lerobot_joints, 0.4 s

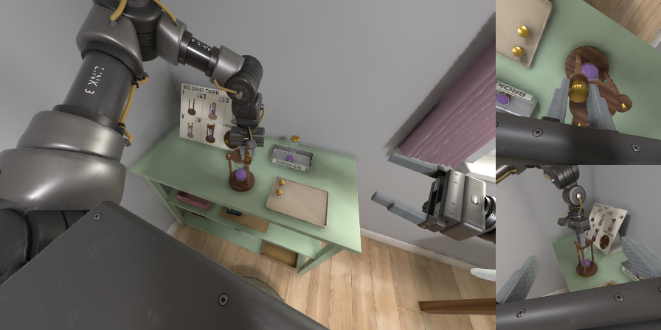R joints 32 45 -7 137 -54 10 -99, 426 -135 1184, 25 97 -7, 97 -24 8, 110. L joints 119 26 -129 109 -57 17 -170, 508 224 1006, 0 0 -100, -35 93 0, 24. Torso joints 758. Camera 120 34 1451, 59 29 -75, 44 -90 0
{"right_j1.pos": 32.4, "right_j2.pos": 45.2, "right_j3.pos": -6.5, "right_j4.pos": 137.4, "right_j5.pos": -53.6, "right_j6.pos": 10.2, "right_j7.pos": -99.0, "right_grip.pos": 100, "left_j1.pos": 119.4, "left_j2.pos": 25.6, "left_j3.pos": -129.5, "left_j4.pos": 109.4, "left_j5.pos": -57.2, "left_j6.pos": 16.9, "left_j7.pos": -169.7, "left_grip.pos": 22, "t1.pos": 758.2}

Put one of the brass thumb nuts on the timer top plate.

{"right_j1.pos": 32.3, "right_j2.pos": 45.2, "right_j3.pos": -6.5, "right_j4.pos": 137.4, "right_j5.pos": -53.6, "right_j6.pos": 10.3, "right_j7.pos": -99.1, "right_grip.pos": 100, "left_j1.pos": 119.4, "left_j2.pos": 25.5, "left_j3.pos": -129.4, "left_j4.pos": 109.6, "left_j5.pos": -57.4, "left_j6.pos": 16.4, "left_j7.pos": -168.4, "left_grip.pos": 32, "t1.pos": 758.2}
